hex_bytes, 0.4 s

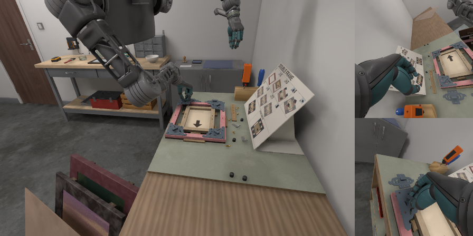R 23 479 1011, 0 100 0, 84 0 54, 7, tips 15 36 124, 24 58 125, 6 58 125, -10 42 57. L 288 195 1055, 1 100 0, -14 0 99, 25, tips 15 -27 124, 23 -66 126, 6 -67 126, -10 -40 66. Base. Camera 1392, -2 52 86, 100 5 0

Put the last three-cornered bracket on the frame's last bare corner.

80980480C800800800FFF800800800800800800800800800800800800800800800800800800BCC800800800800800800800800800800800800800800800
